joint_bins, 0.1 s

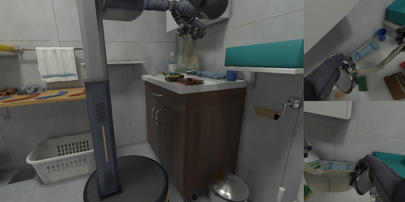R joints 43 27 -67 121 4 -87 102, 508 -13 1120, 28 40 -87, 92 -36 13, 0, tips 18 38 106, 19 54 107, 6 45 63, -10 43 56, -22 42 51. L joints 101 46 -112 112 68 -61 68, 524 161 1150, -18 -1 -98, -98 11 18, 0, tips 18 -38 107, 22 -53 107, 6 -45 63, -10 -43 56, -22 -42 51. Torso joints 901. Base. Camera -162 -812 1000, 38 89 -26, 91 -41 -3

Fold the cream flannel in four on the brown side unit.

132 128 129 125 137 127 120 0 128 128 128 128 128 128 128 128 128 128 128 128 128 128 128 125 130 128 128 125 133 128 0 128 128 128 128 128 128 128 128 128 128 128 128 128 128 128 128 128 128 128
